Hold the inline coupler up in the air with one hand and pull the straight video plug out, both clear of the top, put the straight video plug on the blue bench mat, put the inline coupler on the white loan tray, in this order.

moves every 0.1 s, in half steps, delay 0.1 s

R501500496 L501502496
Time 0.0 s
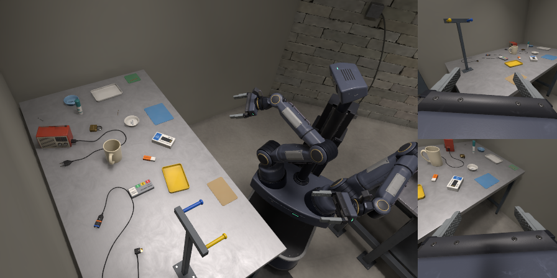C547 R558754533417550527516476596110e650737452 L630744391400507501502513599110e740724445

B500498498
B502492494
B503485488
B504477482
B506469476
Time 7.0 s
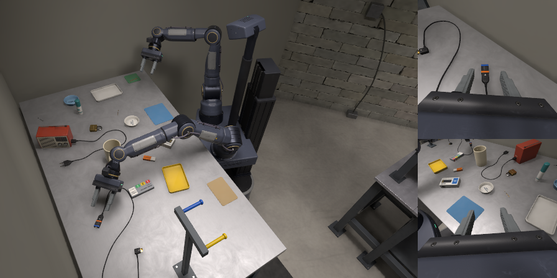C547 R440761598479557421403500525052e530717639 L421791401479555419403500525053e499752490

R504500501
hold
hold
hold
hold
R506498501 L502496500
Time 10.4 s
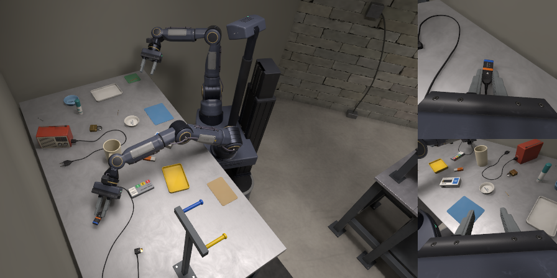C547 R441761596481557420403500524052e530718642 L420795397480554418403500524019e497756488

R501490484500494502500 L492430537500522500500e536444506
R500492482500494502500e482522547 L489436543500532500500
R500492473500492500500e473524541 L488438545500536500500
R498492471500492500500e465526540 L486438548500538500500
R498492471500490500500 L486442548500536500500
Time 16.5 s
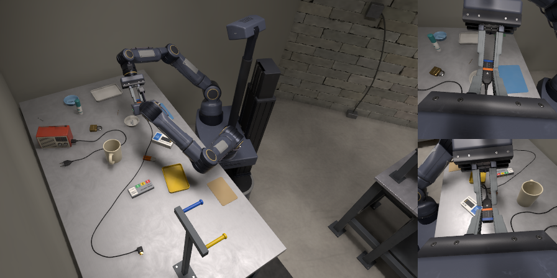C547 R441757531536558427410500456021e471747628 L443757527464554576590500543019e525764453

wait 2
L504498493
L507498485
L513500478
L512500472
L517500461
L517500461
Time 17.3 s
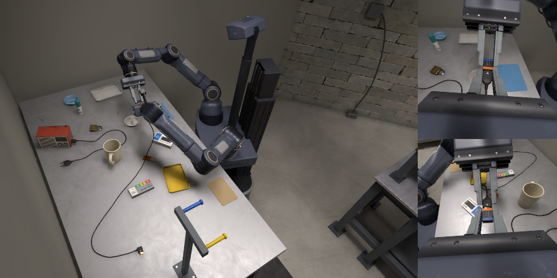C547 R442757531536558427410500456021e471747628 L446757522463554576590500544019e529765450

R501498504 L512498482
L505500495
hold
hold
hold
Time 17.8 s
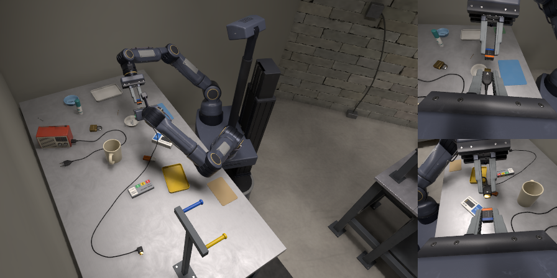C547 R441757531536558427410500456021e471747629 L447757519463554576590500544019e530766449

hold
hold
L502500502
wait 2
L502498502
hold
R496502507500504500500 L503500507498496500500
R486508517500510500500 L503502515498490500500
R473514531498518500500 L502504527500482500500
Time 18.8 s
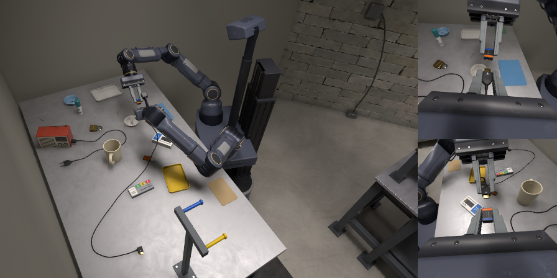C547 R439758533532558425408500461021e472747631 L447758521459555573587500549019e532765449

R460522545498526502500 L504510540500472500500
R454528554500530502500e518498559 L505512546500466500500
R451530559500532500500 L506512548500464500500
R446532562500534500500 L504514548500464500500
R446532560500536500500 L506512546500464500500
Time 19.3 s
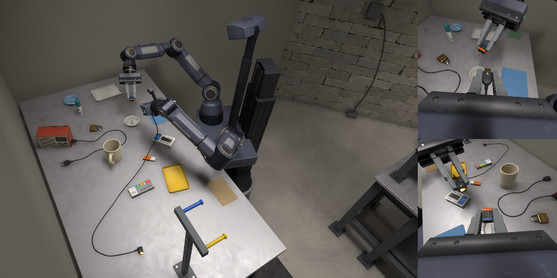C547 R425767549508558419401500490021e478745646 L448762534439555556567500574019e542751453

R446530562500536500500 L506512548500464500500
R446530562500534502500 L506514548500464500500
R444532562500534502500e523500534 L506516548500464500500
R446530560498534500500 L508516547500464500500
R445530564498536500500 L511516545500462498500
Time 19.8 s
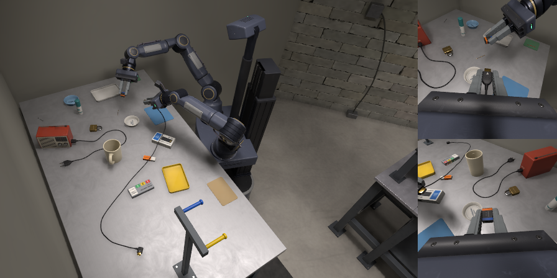C547 R410776566482557420403500522021e485744655 L449767547423556532538500592019e553727476

R447530564500536500500 L514516542500462498500e482470557
R448532562500536500500 L515520536500464500500
R446532562500536500500 L516524532500462500500
R445530564500534502500 L518528528500462500500
R447530564500534502500e504502509 L521530525500462500500
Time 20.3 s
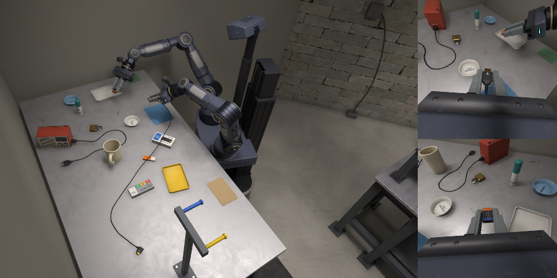C547 R396784581459556428413500550021e490742659 L452773555417556506508500600019e543723488

R450530563500534500500e503502507 L526534522500462500500
R453528557500532500500 L529536516500464500500
R461522549500528500500 L532540513500464500500
R472516537500522500500 L534544511500462498500
R483508521502512500500 L533544509500462498500
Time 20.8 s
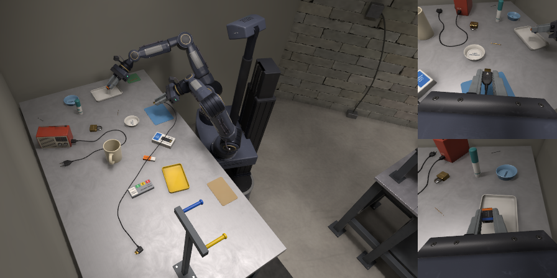C547 R384791596441556442430501572021e490742660 L460783560420556478473500596019e527724502

R494502507502504500500 L530544504500462500500
L520548500500462500500
L511550494500464498500
R502498498 L504546489500468498500
L501538488500474500500
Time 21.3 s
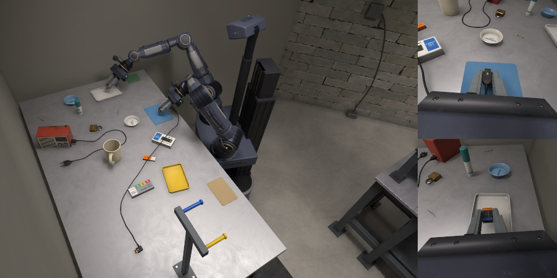C547 R383792597440556444432500573021e490742659 L464797559434556451440500580019e515729518

L500530492500482500500e471522522
L501526496
L500520498500498500527
hold
hold
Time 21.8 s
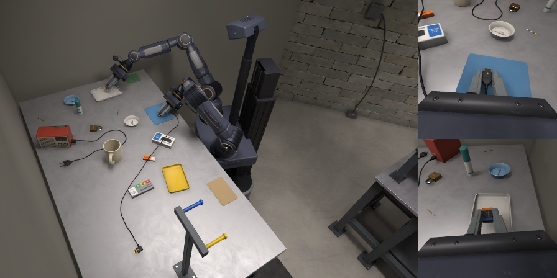C547 R383792597440556443432500573021e490742659 L464802558437556447436501577019e510733521

L502498498
hold
hold
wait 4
L503500497
R500496498
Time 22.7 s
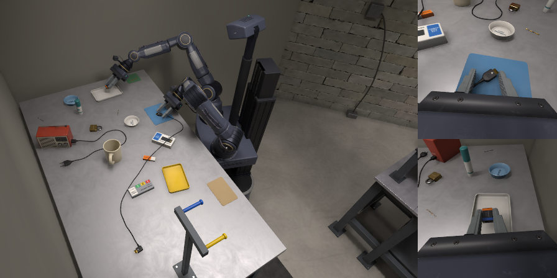C547 R383792597440556443432500573021e490742659 L464802558437556447436501577046e510733521

hold
R502498498 L502498498
hold
L504496501
L507482504
L514462509
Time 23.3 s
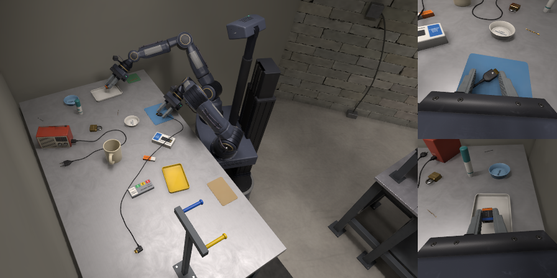C547 R383791597440556443432500573021e490742659 L465800559437556447436500577046e511732521

L525440518
L532424523e547468508
L535418528e554466514
L535420526e556468516
L526438520e543476511
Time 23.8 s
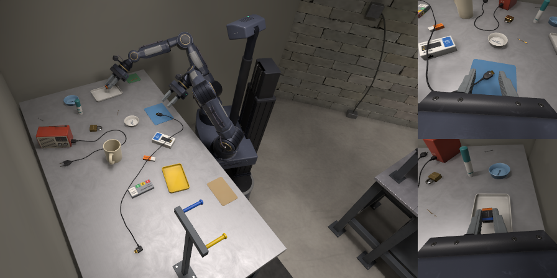C547 R383791597440556443432500573021e490742659 L472782565437556447436500577046e523724523

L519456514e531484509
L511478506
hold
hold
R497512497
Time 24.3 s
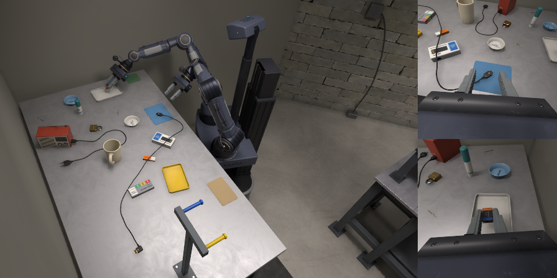C547 R383792597440556443432500573021e490742659 L475776567437556447436501577046e527722525

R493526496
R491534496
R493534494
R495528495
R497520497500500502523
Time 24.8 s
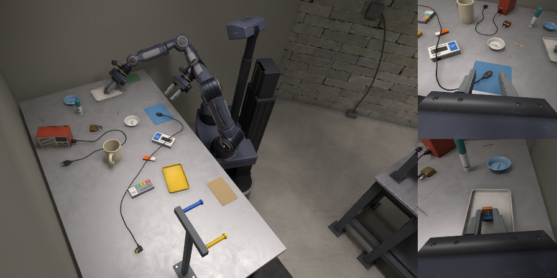C547 R380800596440556443432500573021e486746659 L474776567437556447436501577046e527722525

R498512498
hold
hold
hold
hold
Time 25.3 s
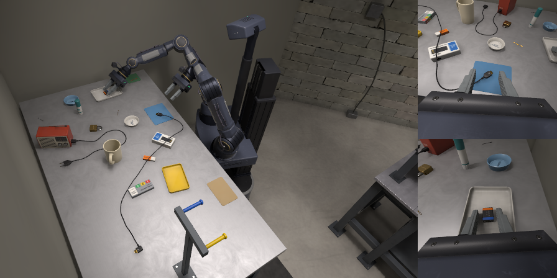C547 R380802596439556443432500573044e485748660 L474776567437556447436501577046e527722525

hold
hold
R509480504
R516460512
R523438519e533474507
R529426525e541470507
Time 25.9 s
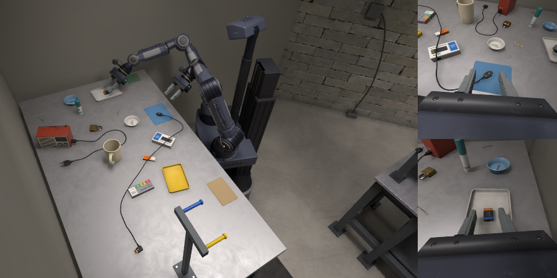C547 R383792599439556443432500573044e489744660 L474776567437556447436501577046e527722525

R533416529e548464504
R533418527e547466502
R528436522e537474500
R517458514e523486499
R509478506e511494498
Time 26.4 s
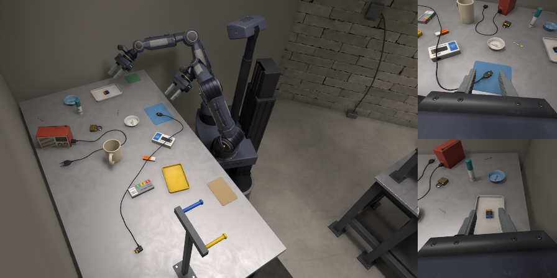C547 R390776605439556443432500573044e500736661 L475776567437556447436501577046e527722525

R504492501e502500500
hold
hold
hold
hold
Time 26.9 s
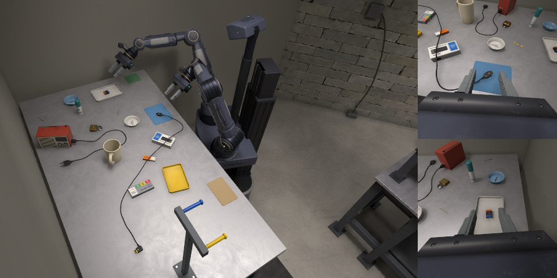C547 R390776606439556443432500573044e501736661 L474776567437556447436501577046e527722525

hold
hold
hold
hold
hold
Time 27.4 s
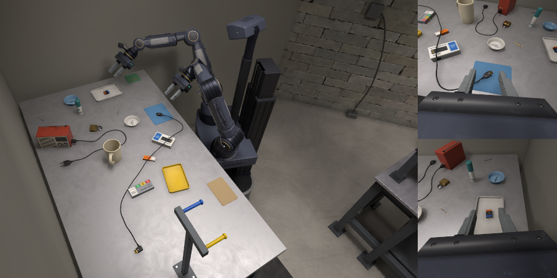C547 R390776606439556443432500573044e501736661 L474776567437556447436501577046e527722525

done
